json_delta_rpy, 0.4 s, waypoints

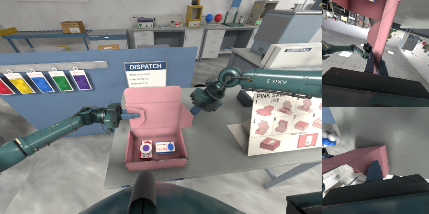R 457 -174 989, 9 46 -89, 0 -89 -46, 0. L 487 56 991, -3 -100 0, 100 -3 -3, 9. Base. Head -6 42. Camera 112 -9 1360, 74 -8 -67, -11 -99 0

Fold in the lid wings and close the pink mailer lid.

{"right": {"position": {"x": -19.1, "y": 35.1, "z": 5.6}, "rotation": {"roll": 8.4, "pitch": -8.6, "yaw": -5.9}}, "left": {"position": {"x": -1.2, "y": -0.2, "z": -1.3}, "rotation": {"roll": 0.8, "pitch": -2.0, "yaw": 1.7}, "grip": 0.00}}
